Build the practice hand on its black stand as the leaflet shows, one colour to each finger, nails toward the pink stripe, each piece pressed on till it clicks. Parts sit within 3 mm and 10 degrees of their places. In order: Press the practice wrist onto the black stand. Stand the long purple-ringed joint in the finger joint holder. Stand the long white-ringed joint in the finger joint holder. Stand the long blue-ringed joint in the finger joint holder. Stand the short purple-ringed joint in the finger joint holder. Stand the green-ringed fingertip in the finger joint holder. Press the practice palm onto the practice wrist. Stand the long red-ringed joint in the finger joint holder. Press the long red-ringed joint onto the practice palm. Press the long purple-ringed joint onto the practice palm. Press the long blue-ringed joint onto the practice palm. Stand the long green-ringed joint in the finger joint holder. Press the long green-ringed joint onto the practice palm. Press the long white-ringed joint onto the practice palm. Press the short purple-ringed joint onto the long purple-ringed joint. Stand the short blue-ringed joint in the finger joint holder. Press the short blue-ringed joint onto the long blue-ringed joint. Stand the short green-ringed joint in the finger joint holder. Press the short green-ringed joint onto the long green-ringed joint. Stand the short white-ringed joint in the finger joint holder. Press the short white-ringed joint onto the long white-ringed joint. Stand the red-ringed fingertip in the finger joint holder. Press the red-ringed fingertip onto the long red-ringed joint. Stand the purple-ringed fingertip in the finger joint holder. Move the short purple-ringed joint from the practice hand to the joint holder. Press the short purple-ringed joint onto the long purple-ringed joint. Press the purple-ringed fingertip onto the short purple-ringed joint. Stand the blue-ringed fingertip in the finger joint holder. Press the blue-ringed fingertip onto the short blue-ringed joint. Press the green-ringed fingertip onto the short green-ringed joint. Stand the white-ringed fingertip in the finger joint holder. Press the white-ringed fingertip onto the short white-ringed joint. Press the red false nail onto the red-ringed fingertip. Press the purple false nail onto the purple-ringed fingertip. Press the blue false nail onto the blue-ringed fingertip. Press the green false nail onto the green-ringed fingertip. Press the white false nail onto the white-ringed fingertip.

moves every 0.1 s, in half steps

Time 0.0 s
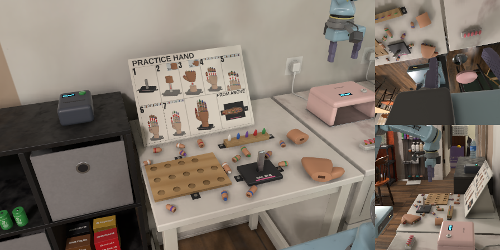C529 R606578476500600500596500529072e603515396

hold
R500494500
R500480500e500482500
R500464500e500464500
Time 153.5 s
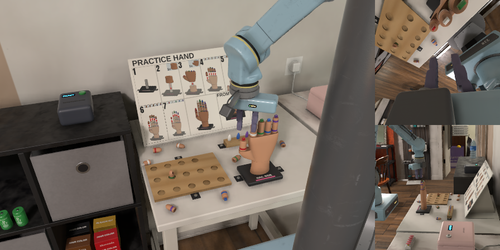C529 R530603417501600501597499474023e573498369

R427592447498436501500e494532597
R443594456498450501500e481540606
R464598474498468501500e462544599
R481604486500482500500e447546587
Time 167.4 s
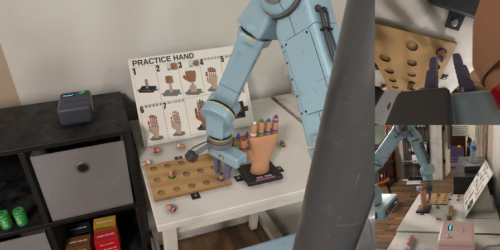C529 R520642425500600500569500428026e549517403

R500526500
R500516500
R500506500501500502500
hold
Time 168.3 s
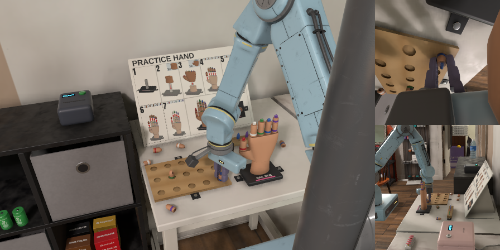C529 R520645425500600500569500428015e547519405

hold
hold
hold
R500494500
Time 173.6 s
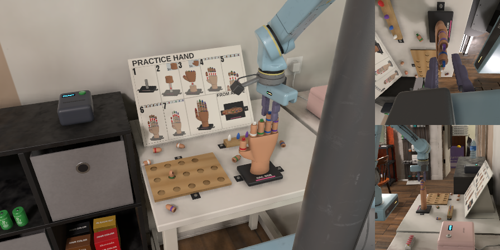C529 R551599435500600500550500414024e571499373

R498456504498482501500
R496446505497468502500
R494462509496448505500
R493482512495432508500e516504513
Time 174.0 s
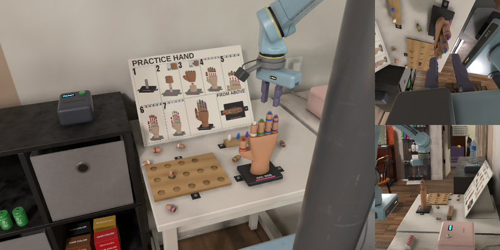C529 R550590436498600497574500433024e571498369

R492496513495424510500
R492500513496422512500
R492500513499420513500
R493500512499422513500
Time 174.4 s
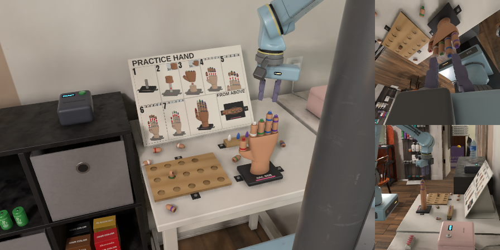C529 R548590439492599492599507486024e575500374

R492500513500422514500
R490502514501420516500
R492500513501422516500e529514529
R493500512504422517500e533516529
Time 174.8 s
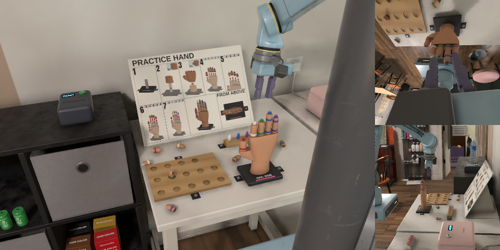C529 R546590442487598486588518544024e580503380

R494502513505422518500
R492502513506422520500
R490504514507424522500
R492510513507424522500
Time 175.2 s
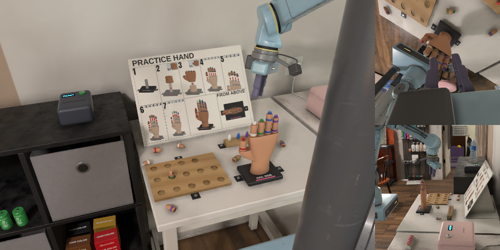C529 R545591444481596481545526585024e587507387

R493530512508424523500
R493554512509424525500
R493578512509426525500e555558569
R492594513512426526500e557572577
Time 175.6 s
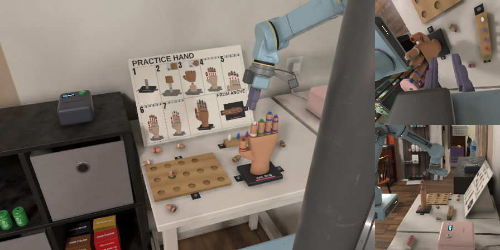C529 R543604447476594475486523596024e597516400

R493598514513428527500
R493600512513428527500
R492602510514436525500
R493600507511450521500
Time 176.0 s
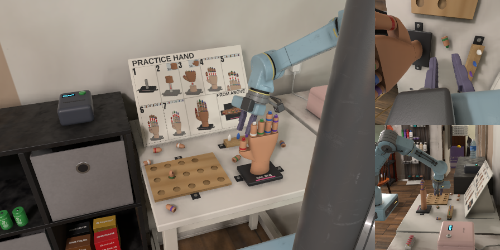C529 R541626449472591470438506578024e606535416

R496588505507468515500
R501574504504484507500
R501546502502494503500
R500524500
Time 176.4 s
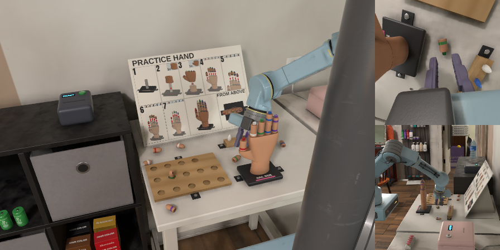C529 R541639450470590469429501570024e609547423

hold
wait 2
R500500500
hold
R497506499502502499500
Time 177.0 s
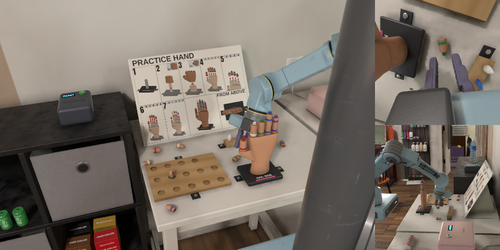C529 R541640450470590469429500571024e609547424

R493512497
R488522493
R489530490
R492528491
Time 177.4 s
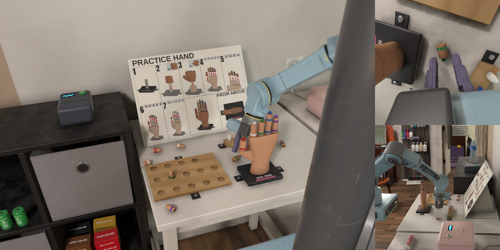C529 R539645449470591470430500571024e607549426

R494516494502500499487
R497506499
R500502500
hold
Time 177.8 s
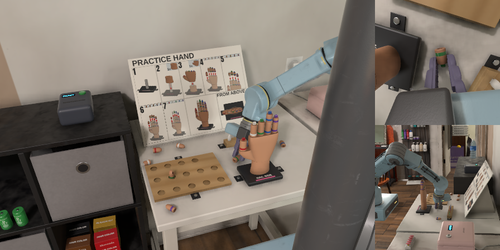C529 R538647448471591471430500571016e606550427

hold
R502500499498500501493
R500498500
R500490500
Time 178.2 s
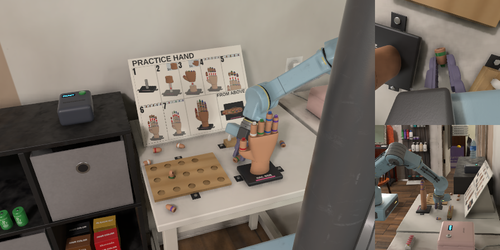C529 R538647448470591470430500571015e607550426

R493476497501502494500
R480454487501506483500
R463442476500510471500
R449456466503516460500e400434486
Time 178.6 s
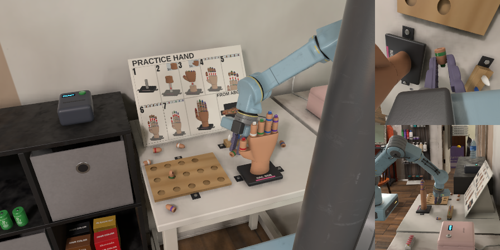C529 R534638445480594472433508574015e598540423

R438476459503520450500e376450493
R434490457506520446500
R435496459508520447500
R438498459509520449500
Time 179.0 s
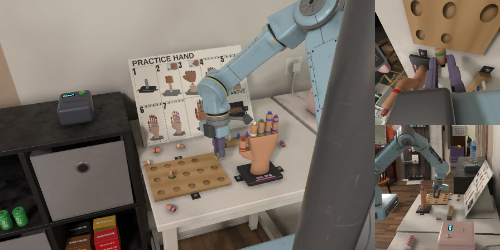C529 R520635436513596476453527584015e568531421

R435500459511518450500
R434500457515518450500
R434500457517518449500
R432502454517518446500
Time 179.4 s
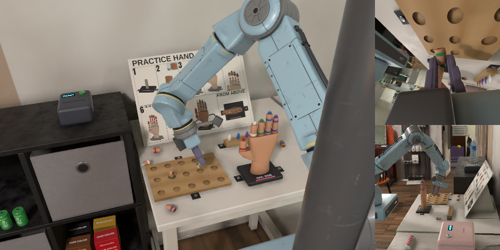C529 R507635427545587482477531592015e539533417

R428502451521518444500
R426502453525516443500e364562460
R425502451527516442500
R427504450528514444500
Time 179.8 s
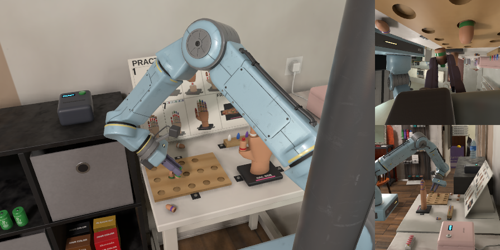C529 R491635417576564488501518598015e509546408

R434510454525510450500
R448516464520506461500
R471518481512504475500
R490516492
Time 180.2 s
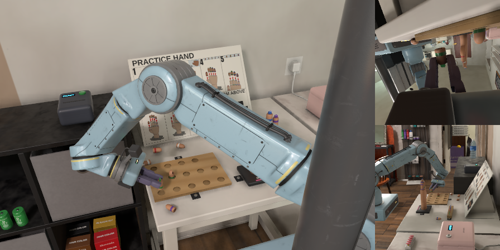C529 R479638409591540491509500600015e490561396

R500510500
R500506500500500500500
hold
hold
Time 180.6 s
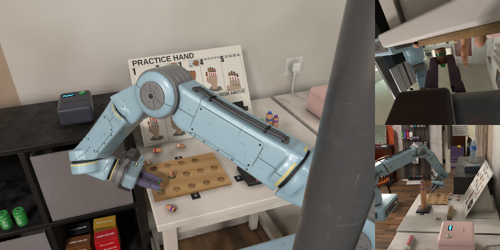C529 R479639409591540491510499600015e489562396

R504500502502500499500
R505504504501500497500
R505512504501500497500
R503516501
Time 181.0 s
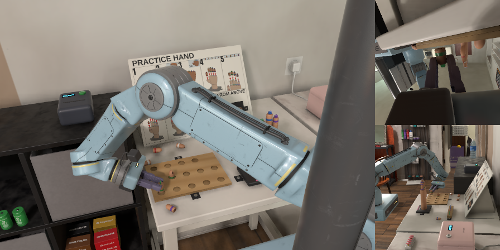C529 R480640409592538492510499600015e489563396

R500514500
R500512500
hold
hold
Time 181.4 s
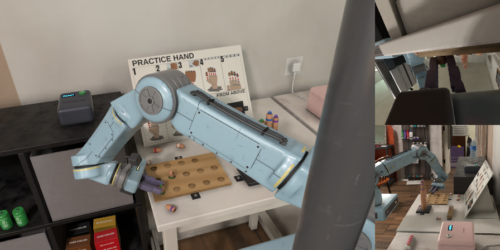C529 R480643409592538492510498600015e488565396

hold
R500500500500500500511
hold
hold
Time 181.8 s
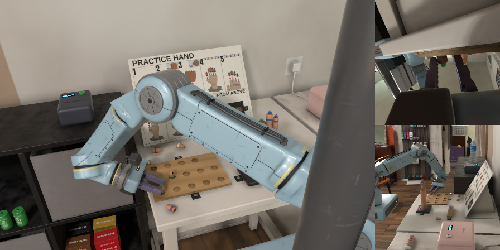C529 R480643409592538492510498600027e488565396

hold
hold
R499500496
R497496495
R492488498501500502500
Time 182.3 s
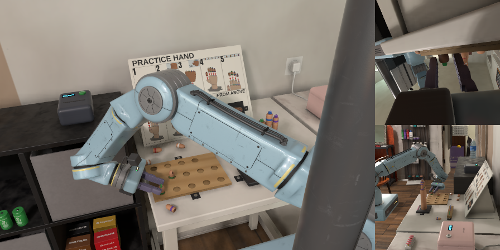C529 R480642408592538492510498600027e488565396

R488484500510504508500
R488482500519508519500
R492486503529514529500
R497492502536520536500e552442528
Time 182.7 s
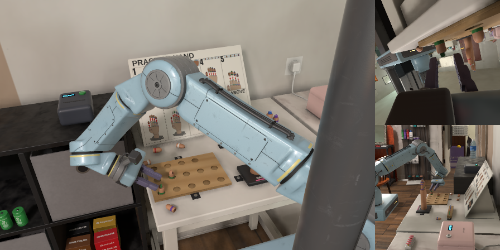C529 R478639409584554493519484597027e492558397

R498496501540526543500e559436528
R498496501541532548500
R498496501538538551500
R499498503535544554500
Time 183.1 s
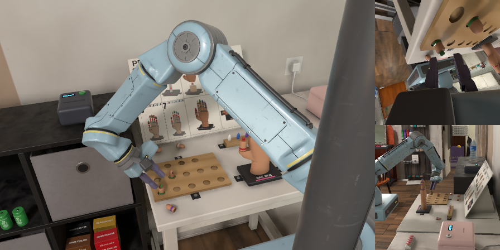C529 R477638409557582495551470581027e506543402

R498498504533548555500
R497496502528550554500
R497496502522550552500
R499498503514544548500
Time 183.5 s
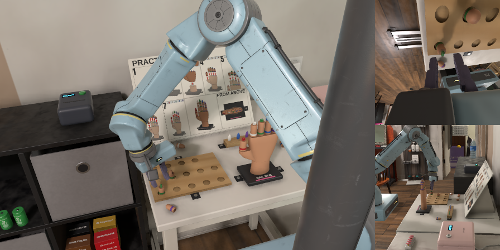C529 R477638409519598498585484550027e521529402

R498498501511538543500
R498498501505528530500
R498498501501514516500
R499500503502506506500
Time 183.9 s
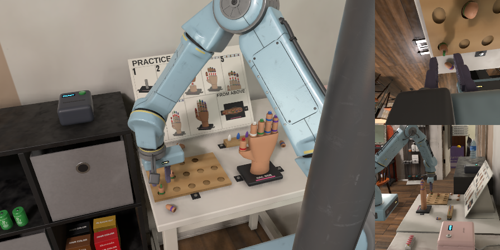C529 R477637409500600500594500534027e528523400

R500500500501502502500
hold
hold
R502506503500498500500
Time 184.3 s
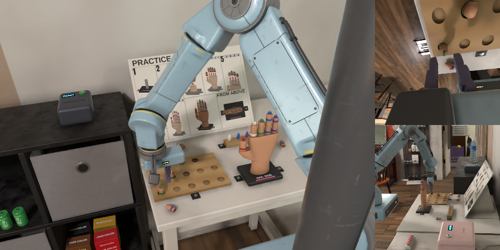C529 R477637409500600500594500534027e528523400

R504514507500496500500
R506528506499496498500
R505538504
R501534502
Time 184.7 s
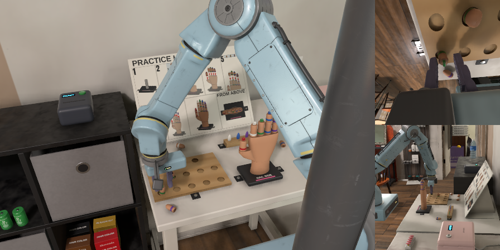C529 R478644411501600499593500536027e526526402

R500520500501500502483
R500508500
hold
hold
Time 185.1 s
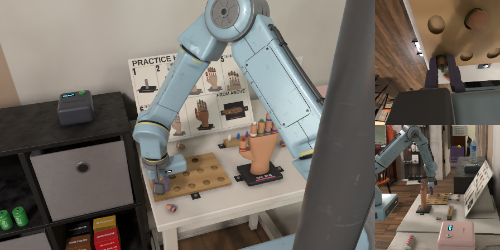C529 R478646411500600500593500536015e524527403

hold
hold
hold
R500500500500500500490
hold
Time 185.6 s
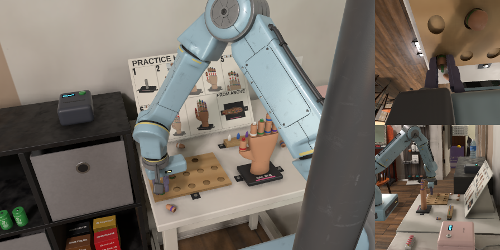C529 R478646411500600500593500536015e525527403

hold
hold
R500494500
R500486500
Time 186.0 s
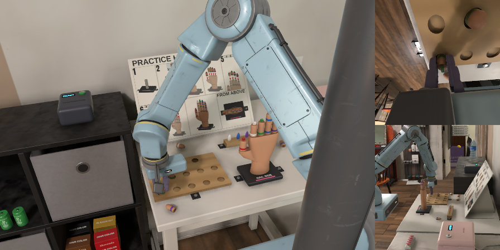C529 R478645410500600500593500536014e525527403

R504464502500502500500
R512442504500506500500e540468488
R533422510499520498500e561452480
R555410519499532498500
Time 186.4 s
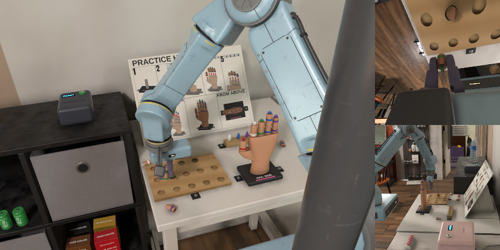C529 R483631412500600500597500526014e533520400

R577404524500544500500
R592402528500554500500
R599404531500558500500
R600404533500560500500
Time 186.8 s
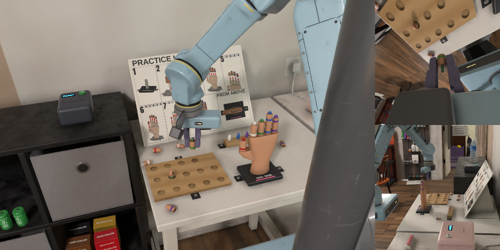C529 R503610419500600501599500486014e551506386

R601414530498560501500
R599430531497558499500
R600452533499558498500
R600474533500560500500
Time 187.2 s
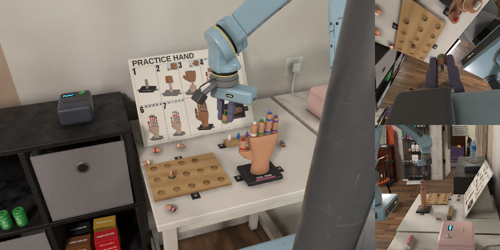C529 R524596426500600500583500445014e562499371

R600490533500558500500
R595498532500554500500
R578500525500546500500
R557502518501534497500
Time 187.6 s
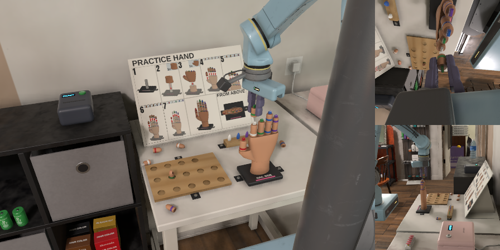C529 R543595432500600500557500418014e566498368

R534504511501520497500
R513504506500508500500
hold
hold
hold
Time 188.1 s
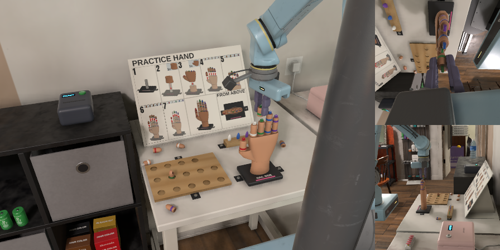C529 R546596433500600500552500414014e567499369

R503502501500506500500
R506506501501512497500
R507508500501518497500
R507508500501520497500
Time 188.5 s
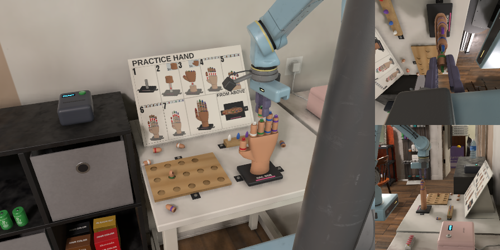C529 R547597433502600500544499410014e567499370

R504508499501514497500
R501510502500506500500
R500512500
R502514499
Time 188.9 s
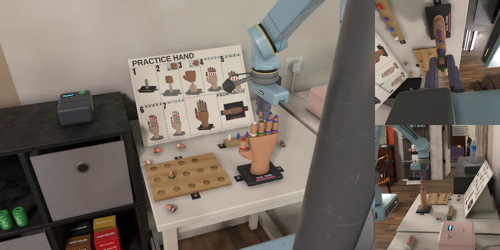C529 R547599433502600500539499408014e567499371

R500518500
R500520500
R500518500
R500512500
